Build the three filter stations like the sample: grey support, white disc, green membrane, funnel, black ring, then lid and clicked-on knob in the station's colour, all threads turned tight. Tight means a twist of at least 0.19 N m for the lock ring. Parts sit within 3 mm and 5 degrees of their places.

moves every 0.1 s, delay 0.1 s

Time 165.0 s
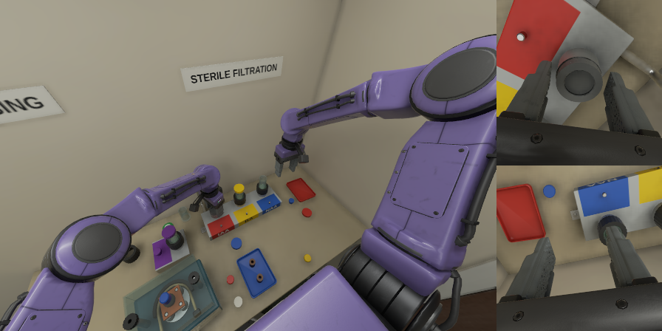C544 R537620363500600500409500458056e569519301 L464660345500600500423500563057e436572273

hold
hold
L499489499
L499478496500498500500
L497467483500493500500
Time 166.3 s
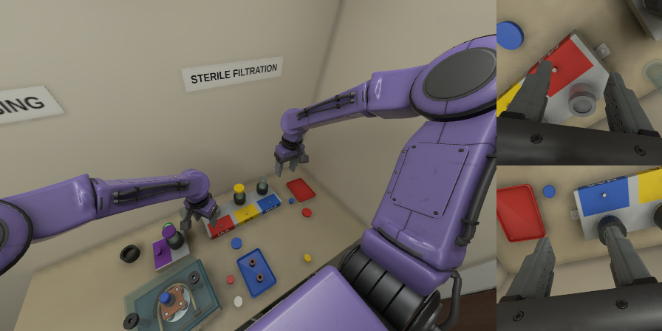C544 R537620364500600500409500458056e569519301 L461645324500600501407500537057e425545263

L500500498499499500500
hold
hold
L500500500 B499500499
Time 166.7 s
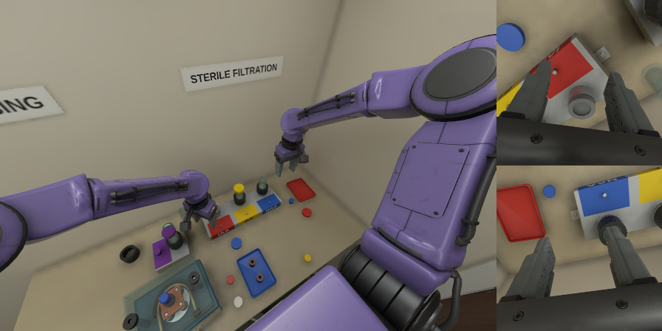C544 R537620363500600500409500458056e569519301 L460645323500600500407500536057e425544262

B496500491
B488500476
R503499498 L502499499 B480501459
B472501447
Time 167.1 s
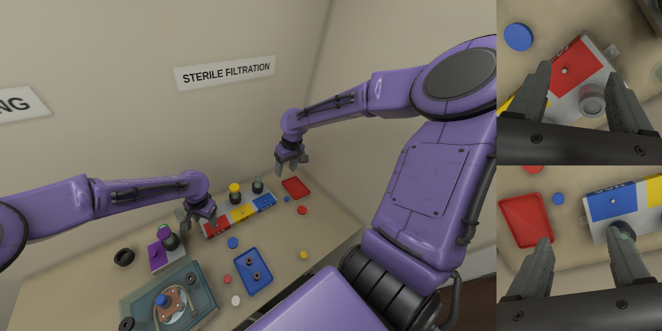C544 R537620363500600499409500458056e569519302 L461646323501600500407501536057e425544261

R506498496 L505497497 B468501441
R503499497 B466501437
B467501435
B470501440
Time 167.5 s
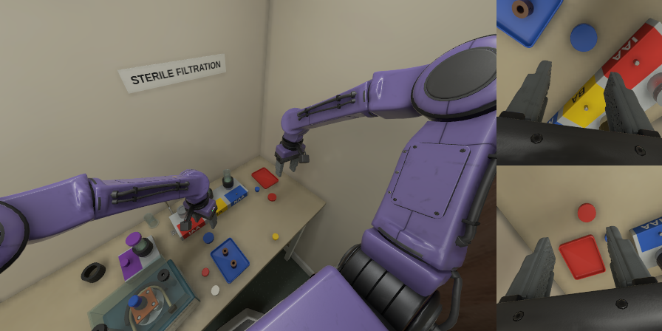C544 R537620363499600500409499458056e569519301 L460645323500600500407500536057e424544263

B476501451
B483500466
R497500501 B492500483
hold
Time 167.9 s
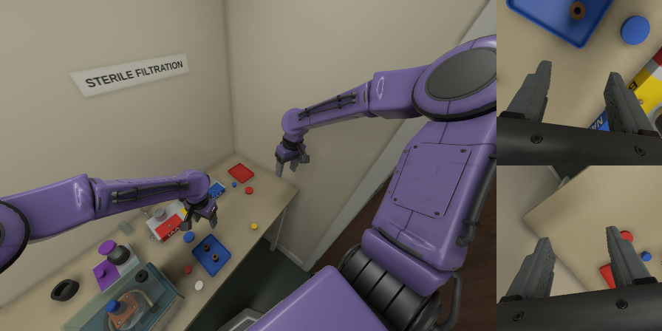C544 R537620363499600500409499458056e568519302 L460645323500600500407500536057e423544263

R494500502 L495502501
hold
hold
hold
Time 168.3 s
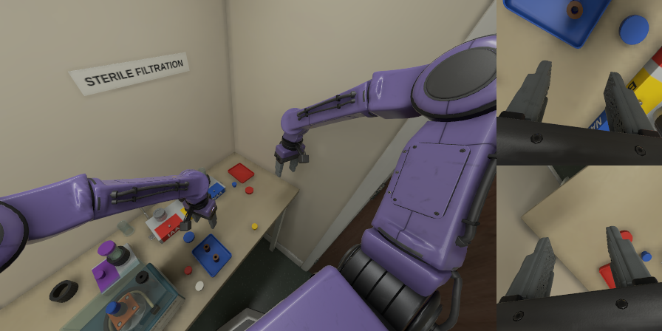C544 R537620363500600499409500458056e570519300 L461645323500600500407500536057e426544262

L502499499
R499500500
hold
hold
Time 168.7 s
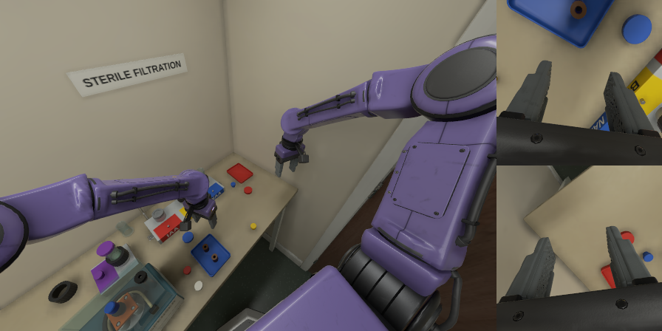C544 R537620363500600500409500458056e569519301 L460645323500600500407500536057e425544263

hold
hold
hold
hold
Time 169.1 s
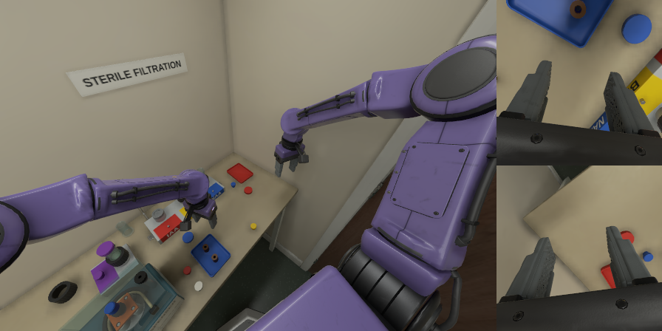C544 R537620363500600500409499458056e569519301 L460645323500600500407500536057e425544263

L498499484
L497499466500499500491
L496506446500498500500
L496514434
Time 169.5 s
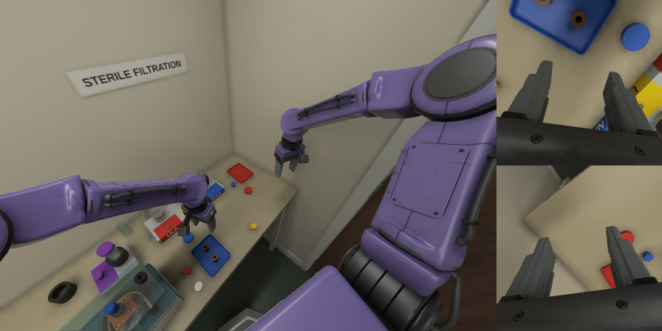C544 R537620363500600499409500458056e569519301 L460645319500600500407500536056e424542261

L495523427500498500500e498476482
L495529427500498500500e504480486
L495538432499498500500
L496546439499498500500
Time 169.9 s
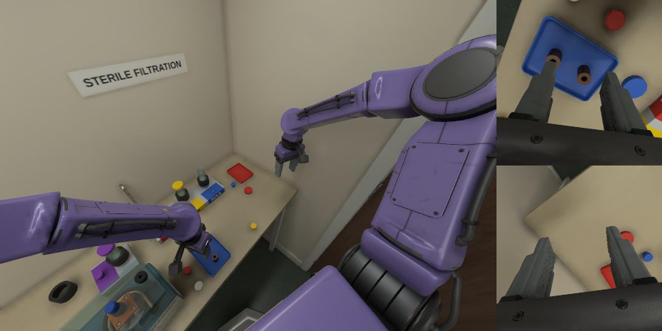C544 R537620363500600500409500458056e569519301 L459652297500600501406500534048e424534255

L497549450499498500500
L498547461e534513518
L499533475e524512514
hold
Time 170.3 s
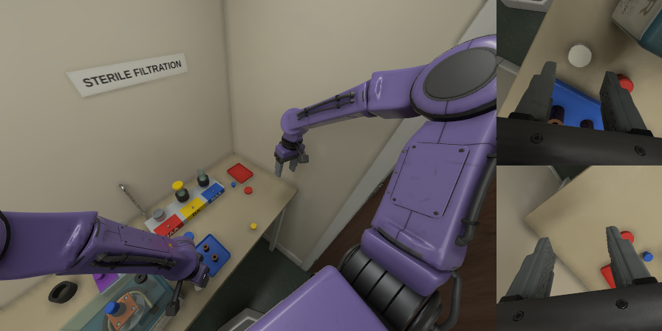C544 R537620363500600500409500458056e569519301 L458667281500600500405500532048e432534258

hold
hold
hold
L500500500
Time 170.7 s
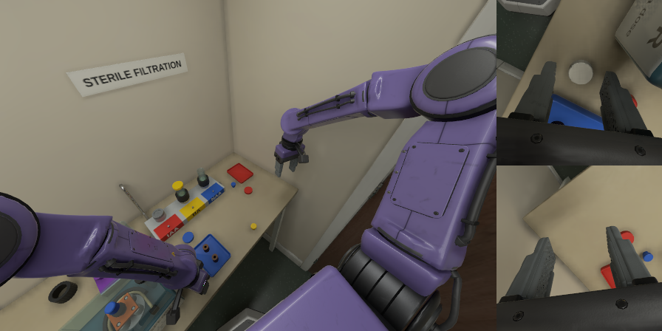C544 R537620363500600500409500458056e569519301 L458670279500600500405500532048e436536260

hold
hold
hold
L501500500
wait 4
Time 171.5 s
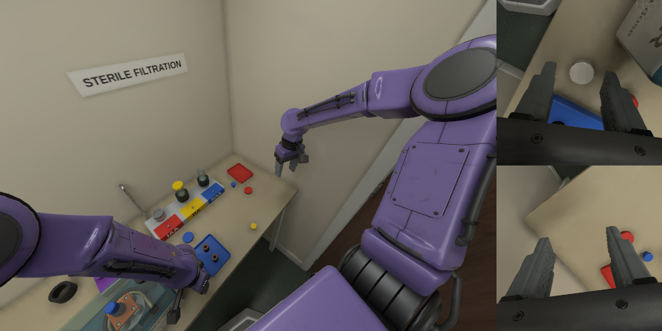C544 R537620363500600500409500458056e569519301 L458670279500600500405500532048e436536260

L498506501
L497511502e499510506
L497513502e498512507
L498511502e497511506
L499507501e498507504
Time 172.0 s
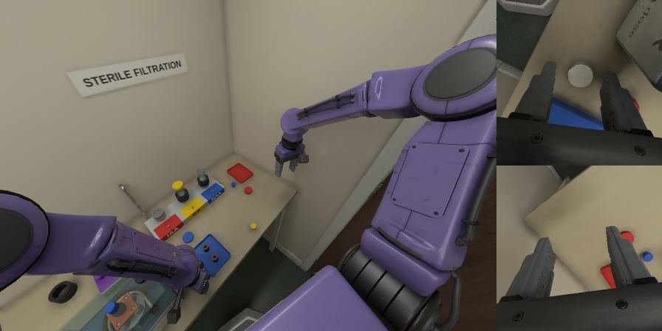C544 R537620363500600500409500458056e569519301 L457672280500600500405500532048e436538261

hold
hold
L500500499500500500474
hold
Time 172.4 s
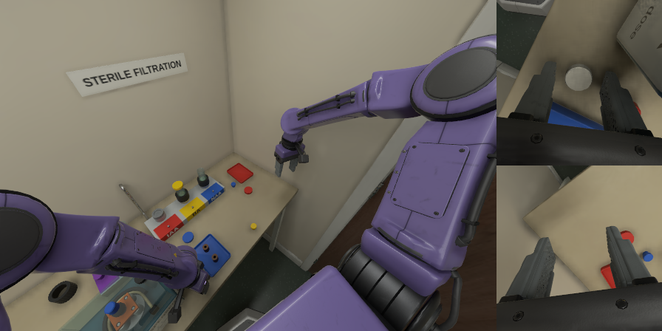C544 R537620363500600500409500458056e569519301 L457674280500600500405500532048e435540262

L500500500
hold
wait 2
L500488500
L498475502500499500500
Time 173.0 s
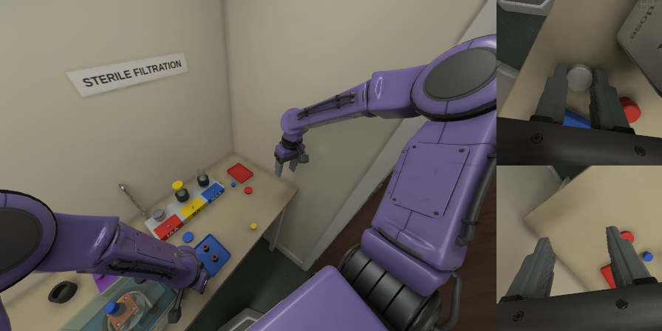C544 R537620363500600500409500458056e569519301 L457674280500600500405500532027e435540262

L493456508500498500500
L486443515500496500500
L477439525500494500500
L469445534500491500500e450486466
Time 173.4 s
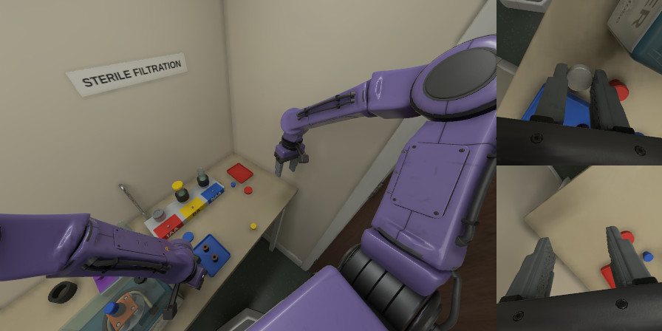C544 R537620363500600500409499458056e569519301 L455664282500600500405500530027e427533256

L461461544500489500500
L454477552499487500500
L449490557499486500500
L447496560500485500500e478526508
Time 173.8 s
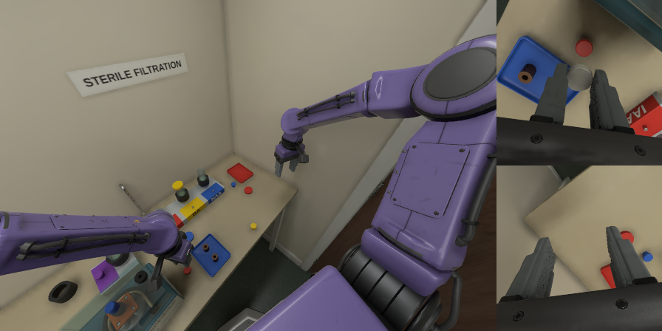C544 R537620363500600500409500458056e569519301 L447650292500600501402500522027e414531248

L447498560500485500500e482529512
L446498560501485500500e486531514
L446498559501485501500e491533517
L446498559501485501500
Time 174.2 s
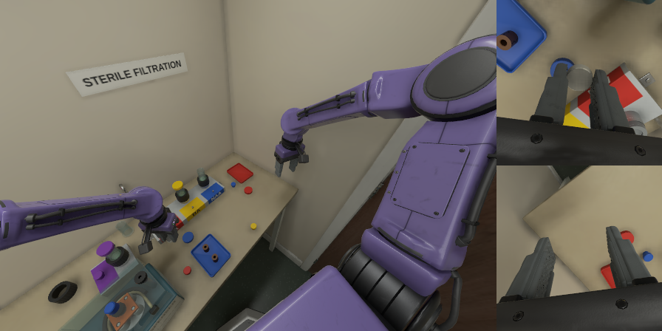C544 R537620363500600500409500458056e569519301 L429648312500600499400500504027e407540251

L447498560501485501500
L449498559501485501500
L457499550501488500500
L467499537501490500500
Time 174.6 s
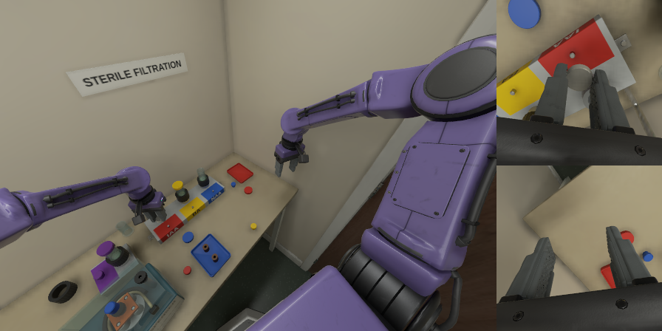C544 R537620363500600500409500458056e569519301 L413647330500600499401500489027e407551258

L480500522
hold
L497500504
hold
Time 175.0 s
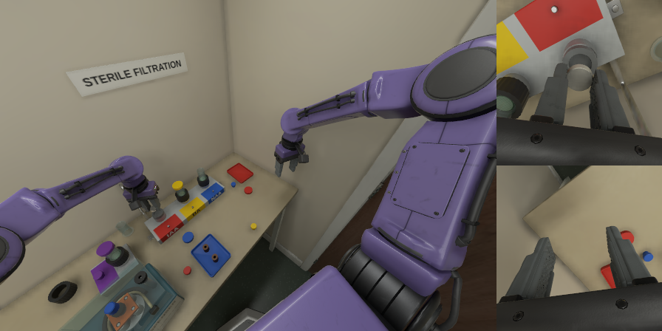C544 R537620363500600500409500458056e569519301 L404647340501600500402500480027e409560262

hold
hold
L500509501
L500517501
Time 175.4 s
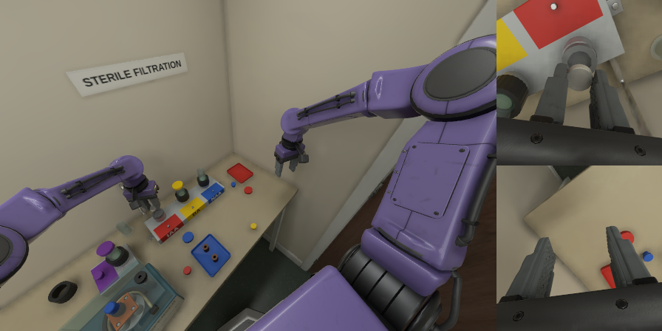C544 R537620363500600500409500458056e569519301 L404647340500600500402500480027e409560262

L500523501
L500523501
L500520501
L500515500
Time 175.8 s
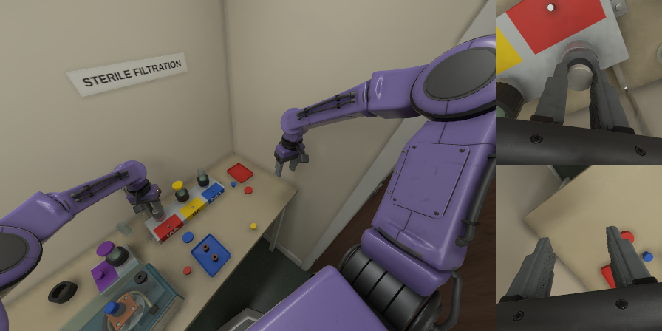C544 R537620363500600500409500458056e569519301 L404654340500600500402500480027e409564264

L500510500
L500506500
hold
hold
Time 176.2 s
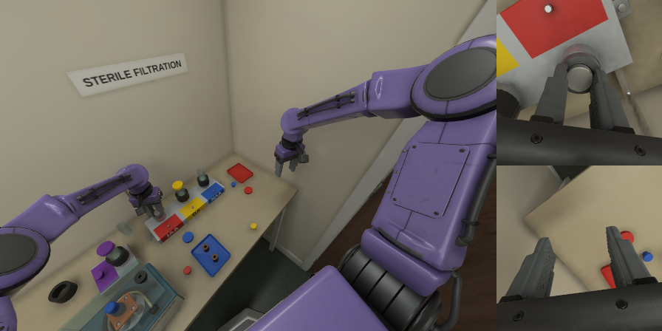C544 R537620363500600500409500458056e569519301 L404657341500600500402500480027e410567265

hold
hold
L500501500500500500513
hold
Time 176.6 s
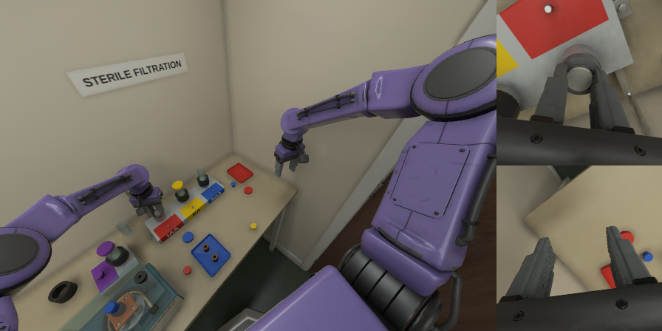C544 R537620363500600500409500458056e569519301 L404657341500600500402500480032e410567265

hold
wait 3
L497489498
L492478494500499500500
L478465485501498501500e479470480
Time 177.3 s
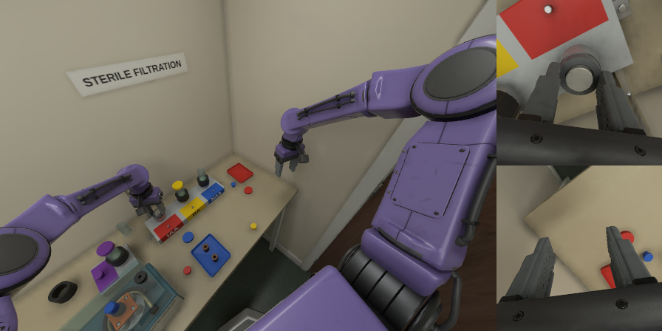C544 R537620363500600500409500458056e569519301 L404656340500600500402500480040e410567264

L465460475502497501525e471463472
L452469466502496501500
L445484460503495500500
L441502457502495500500
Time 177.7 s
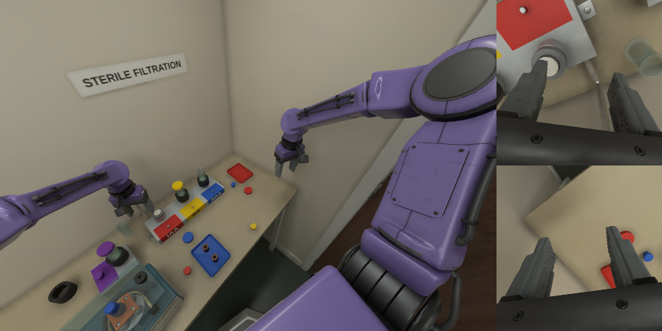C544 R537620363500600500409499458056e569520301 L393646333499600502403499477065e402557257

L439515456502495500500
L440522457502495501500
L442528458502495501500e470510469
L450540464502495501500
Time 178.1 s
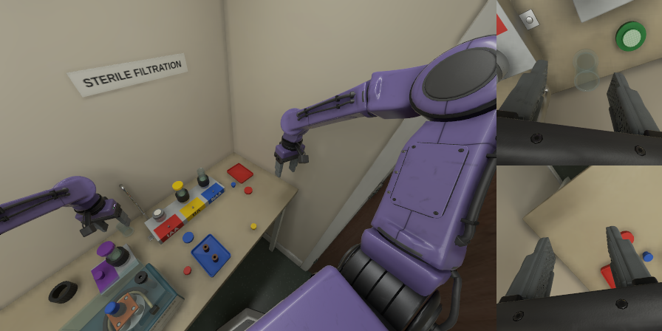C544 R537621363500600500409499458056e569519301 L375650320498600505404500472065e392554247

L461551471
L473551481501497501500
L484543488
L492527494
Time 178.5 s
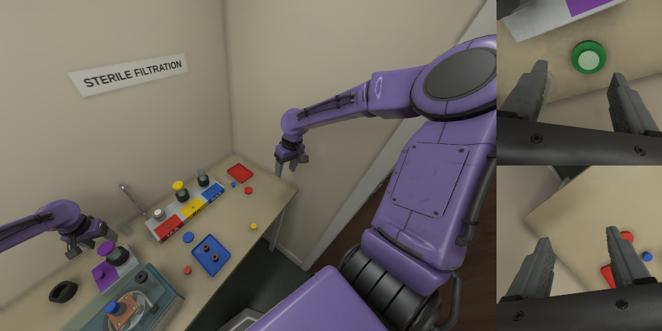C544 R537620363500600500409500458056e569519302 L364662312498600506405500468065e386561242

hold
L499504499501500500500
hold
hold
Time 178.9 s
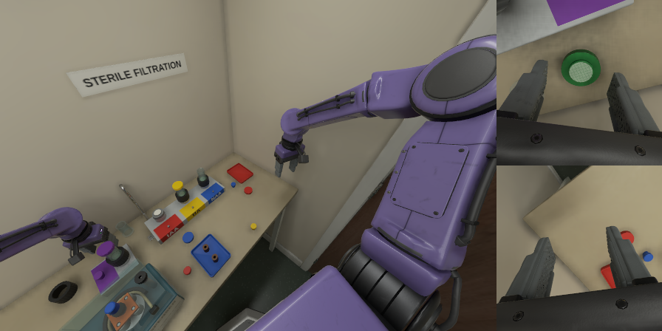C544 R537620363500600500409500458056e569519301 L361669310497600506405500467065e385565242

hold
L500508501
L499515501
L499518500
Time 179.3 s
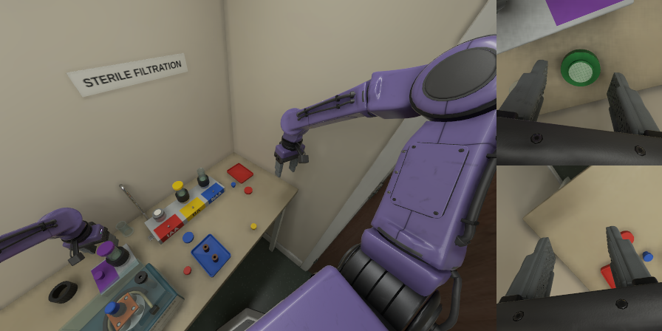C544 R537620363500600500409500458056e569519301 L361670310498600507406500467065e385565242

L499515500
L499510500
hold
hold
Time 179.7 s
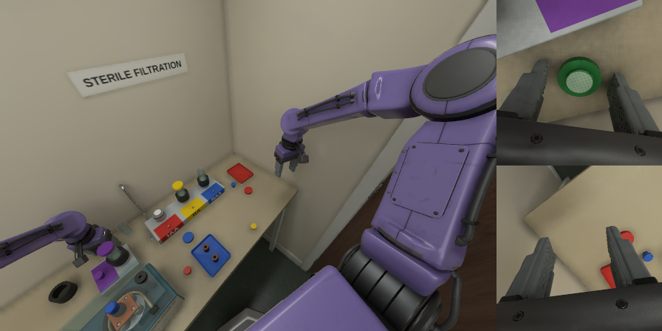C544 R537620363500600500409500458056e569519301 L361674310498600507405500467065e385569244

L500500500500500500475
hold
hold
hold
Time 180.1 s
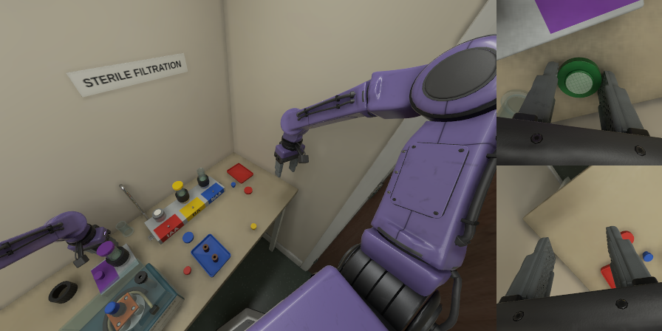C544 R537620363500600500409500458056e569519301 L361675310498600507405500467044e385569244

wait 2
L501489500
L503475502
L507456505e500471491
L513442509e503464491
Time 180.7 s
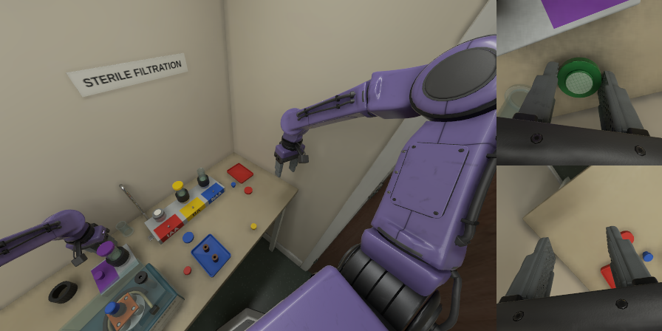C544 R537620363500600500409500458056e569519301 L361672310498600507405500467044e385567243

L524439516e508463495
L536445524
L547459532
L555473538
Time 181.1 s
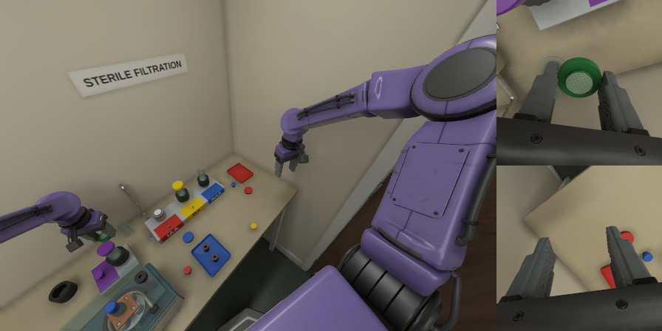C544 R537620363500600500409500458056e569519301 L369653316497600507405500467044e387556242

L560483541
L562488543
L563489543e533504532
L562490542
